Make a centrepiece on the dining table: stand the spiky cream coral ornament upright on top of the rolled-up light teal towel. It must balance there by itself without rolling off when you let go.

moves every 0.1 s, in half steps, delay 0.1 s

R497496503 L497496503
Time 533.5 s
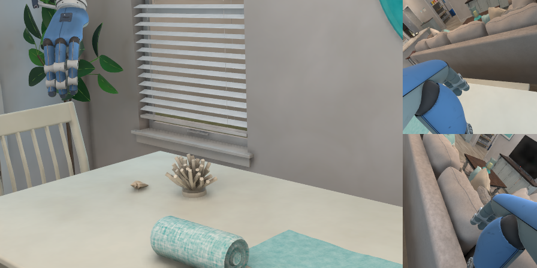C513 R228593602500600500499500400154t526483696i537667699m507668700r478668694e138463661 L398566711500600500501500600154t526517696i537333699m507332700r478331694e330440701

Lt500502500i500497499m500499500
Lt500511496i500483493m500493496r500497498
Lt500522488i500478486m500481487r500487492
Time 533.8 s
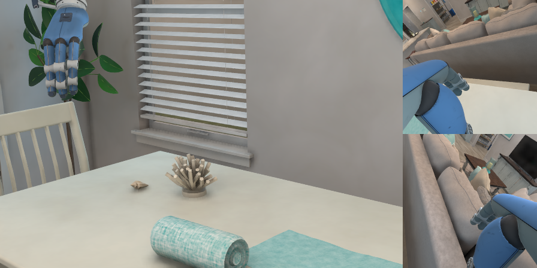C513 R227593602500600500499500400154t526483696i537667699m507668700r478668694e138463661 L398566712500600500501500600154t526519696i537331698m507332699r478331694e330440701

Lt505528481i500475480m500475483r500480487
Lt499522482i500481483m500476482r500468477
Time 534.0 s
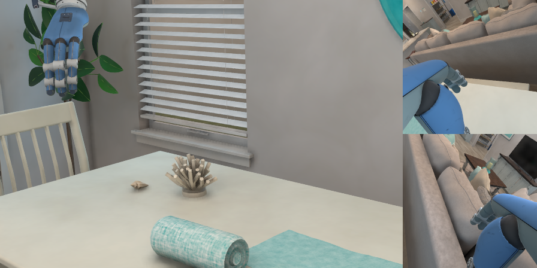C513 R227593602500600500499500400154t526483696i537667699m507668700r478668694e138463661 L398566712500600500501500600154t527535688i537315689m507318690r478323688e330440701

Lt498511489i500491490m500490489r500480483
Li500496494m500493492r500492490
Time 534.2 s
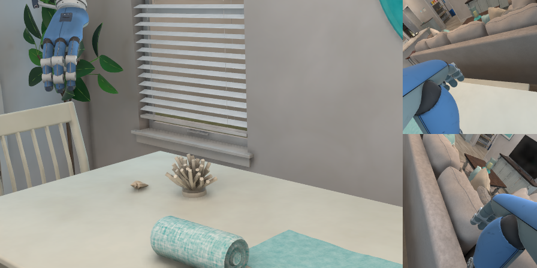C513 R227593602500600500499500400154t526483696i537667699m507668700r478668694e138463661 L398566712500600500501500600154t527550676i537302677m507303679r478302674e330440701

Lt500501497m500497496r500499497
hold
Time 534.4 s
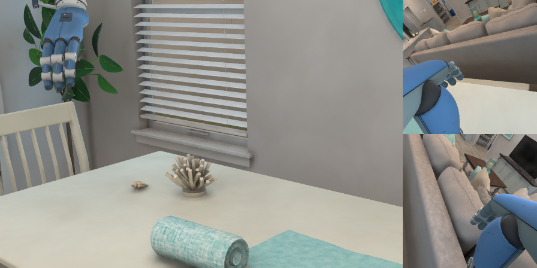C513 R227593602500600500499500400154t526483696i537667699m507668700r478668694e138463661 L398566712500600500501500600154t526551673i537301674m507300675r478299669e330440701

L501498504500498500500t500495502i500504504m500504504r500503504
L511504506498494501500r500504504
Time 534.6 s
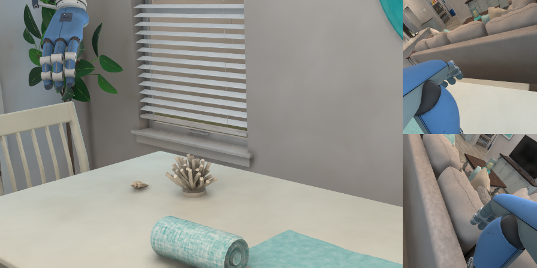C513 R227593602500600500499500400154t526483696i537667699m507668700r478668694e138463661 L398566712500600500501500600154t526552672i537300673m507300674r478298668e330440701

L522508513497490499500
R499498503 L533514517496484500500
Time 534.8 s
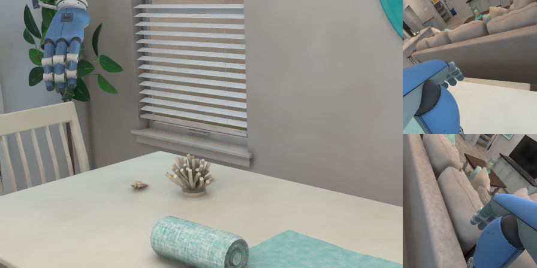C513 R227593602500600500499500400154t526483696i537667699m507668700r478668694e138463661 L400567712500600500499500600154t526547675i537304676m507303678r478302672e331441702

L540518520494478500500
L546520523494474500500
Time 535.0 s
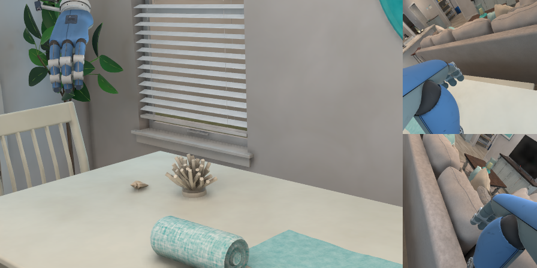C513 R227593602500600500499500400154t526483696i537667699m507668700r478668694e138463661 L403568713500600499494501600154t526546675i537304677m507304678r478302672e333442703

L550522523494472500500
L550522523493470499500
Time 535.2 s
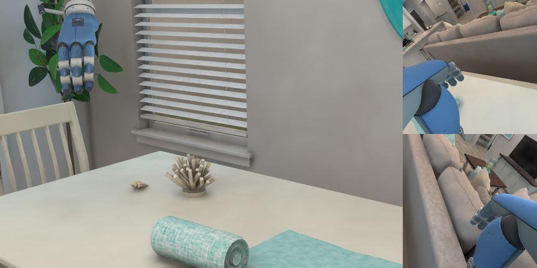C513 R228593602500600500499500400154t526483696i537667699m507668700r478668694e138463661 L407571715499600496486503599154t526546675i537304677m507304678r478302672e337443705

L550522523493466499500
L551520525491464499500
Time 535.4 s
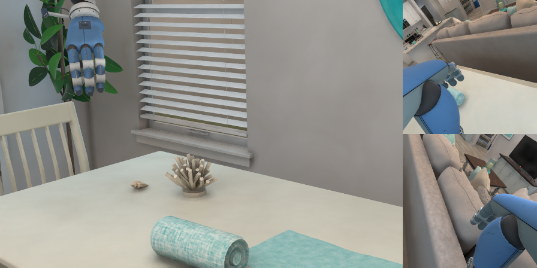C513 R228593602500600500499500400154t526483696i537667699m507668700r478668694e138463661 L412573716499600494477505597154t526546675i537304677m507304678r478302672e341445706

L551520525491462499500
L551522525491462499500
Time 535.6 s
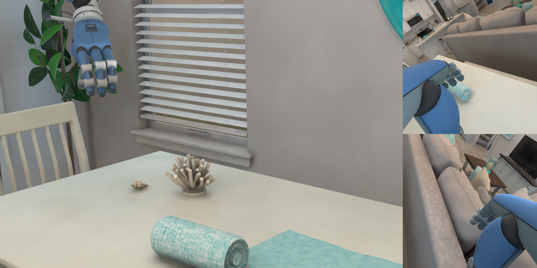C513 R228593602500600500499500400154t526483696i537667699m507668700r478668694e138463661 L416575718499600491467508594154t526546675i537304677m507304678r478302672e344446708

L551522525492462497500
L551522525492460497500
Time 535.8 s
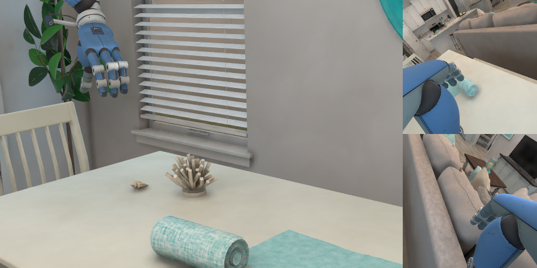C513 R228593602500600500499500400154t526483696i537667699m507668700r478668694e138463661 L421577719499599489456510589154t526546675i537304677m507304678r478302672e347448710

L550522523491458499500e524516516
L550522523491458499500
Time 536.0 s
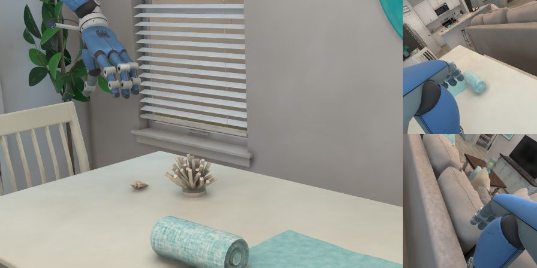C513 R228593602500600500499500400154t526483696i537667699m507668700r478668694e138463661 L426580721501599486446512583154t526546675i537304677m507304678r478302672e349449712

L551522525491458499500
L551522525490456497500
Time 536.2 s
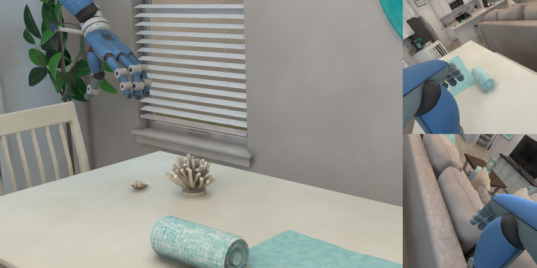C513 R228593602500600500499500400154t526483696i537667699m507668700r478668694e138463661 L431582723502599483435514575154t526546675i537304677m507304678r478302672e351451714

L548522524491456499500
L548524524491456499500
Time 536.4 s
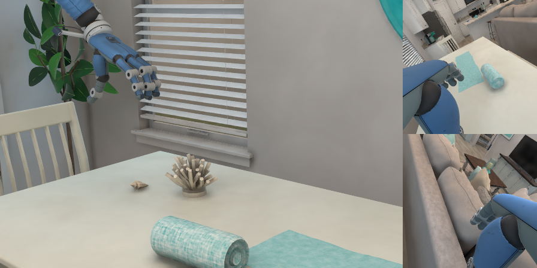C513 R228593602500600500499500400154t526483696i537667699m507668700r478668694e138463661 L435584725503598480426516565154t526546675i537304677m507304678r478302672e353452715

L548524524491456499500
L548524524491456499500
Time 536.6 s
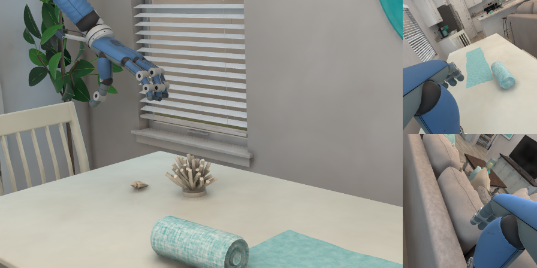C513 R228593602500600500499500400154t526483696i537667699m507668700r478668694e138463661 L440587726505597478418517555154t526546675i537304677m507304678r478302672e354453716

L546524523490456497500
L548524522492456497500
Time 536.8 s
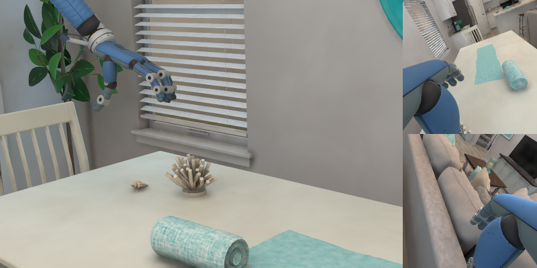C513 R228593602500600500499500400154t526483696i537667699m507668700r478668694e138463661 L445589728507597476411518543154t526546675i537304677m507304678r478302672e356455716

L546526523493456499500
L548526522493456499500
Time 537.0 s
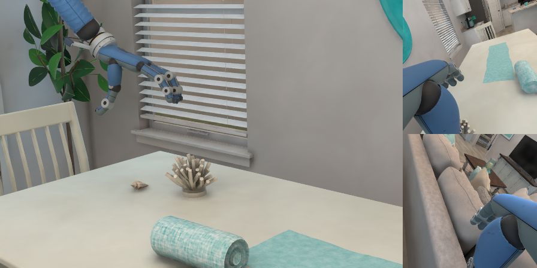C513 R228593602500600500499500400154t526483696i537667699m507668700r478668694e138463661 L449592729511596474407519530154t526546675i537304677m507304678r478302672e357456717

L548526522491456499500
L547526520491458499500
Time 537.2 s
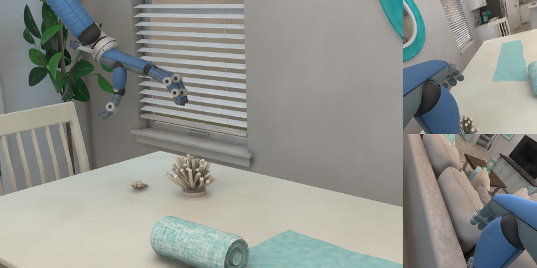C513 R228593602500600500499500400154t526483696i537667699m507668700r478668694e138463661 L454594731514595473403519517154t526546675i537304677m507304678r478302672e358457717

L545528521491458499500
L545528521493460499500
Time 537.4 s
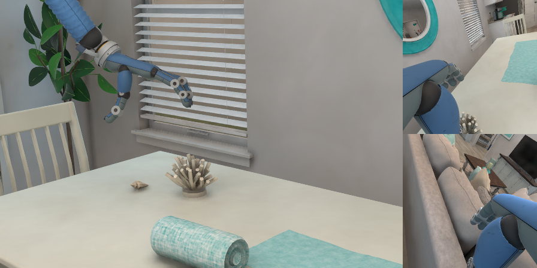C513 R228593602500600500499500400154t526483696i537667699m507668700r478668694e138463661 L458597733516595472402518504154t526546675i537304677m507304678r478302672e360459717

L545528521493460499500
L542530520493462499500
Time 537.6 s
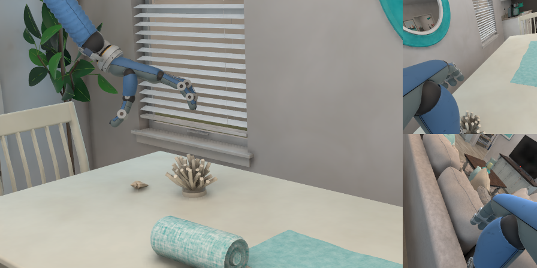C513 R228593602500600500499500400154t526483696i537667699m507668700r478668694e138463661 L463600734519594472402518492154t526546675i537304677m507304678r478302672e361461716

L542532520493464499500
L542532520494466500500
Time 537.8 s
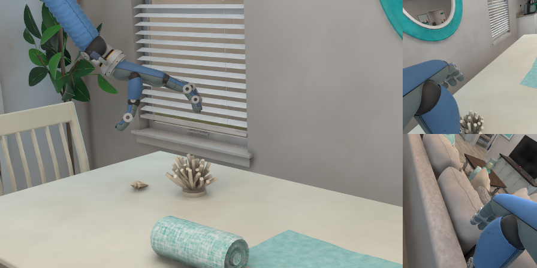C513 R228593602500600500499500400154t526483696i537667699m507668700r478668694e138463661 L467603736522593472404517480154t526546675i537304677m507304678r478302672e363464716

L544532519496468500500
L542534518496468500500
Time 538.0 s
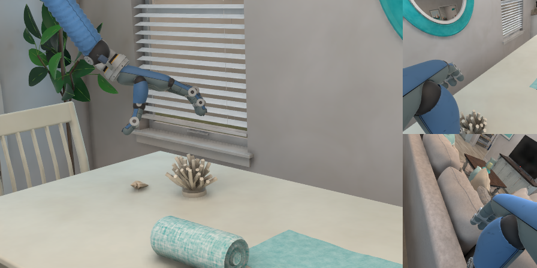C513 R228593602500600500499500400154t526483696i537667699m507668700r478668694e138463661 L471606737524593472406516470154t526546675i537304677m507304678r478302672e364467715

L542536518495470498500
L539538517495472498500
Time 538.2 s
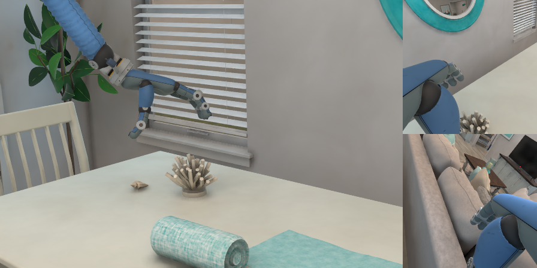C513 R228593602500600500499500400154t526483696i537667699m507668700r478668694e138463661 L475610739526593473409515461154t526546675i537304677m507304678r478302672e366470714

L536536516496478500500
L532532515499486498500
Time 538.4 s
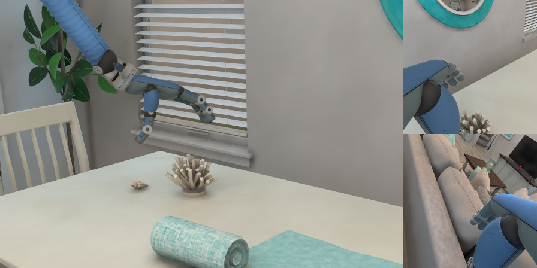C513 R228593602500600500499500400154t526483696i537667699m507668700r478668694e138463661 L479613740529592473413514453154t526546675i537304677m507304678r478302672e368474714

L526526511
L519520510
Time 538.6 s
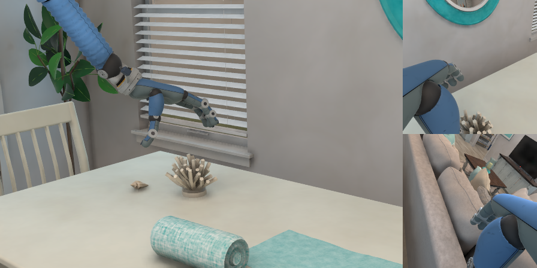C513 R228593602500600500499500400154t526483696i537667699m507668700r478668694e138463661 L482617741529592474415513450154t526546675i537304677m507304678r478302672e370478714

L511512506
hold
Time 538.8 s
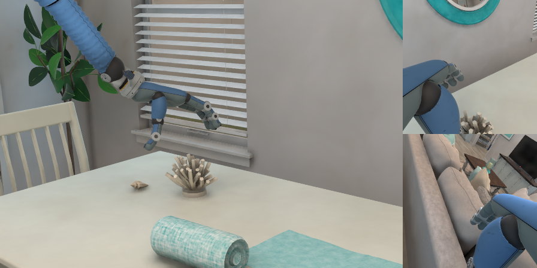C513 R228593602500600500499500400154t526483696i537667699m507668700r478668694e138463661 L484619741530592474415514450154t526546675i537304677m507304678r478302672e371481714

hold
hold
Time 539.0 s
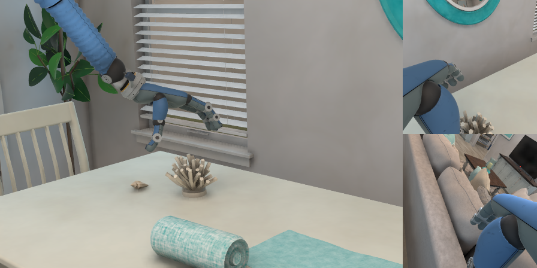C513 R228593602500600500499500400154t526483696i537667699m507668700r478668694e138463661 L484619742530592474415514450154t526546675i537304677m507304678r478302672e372482714

hold
hold
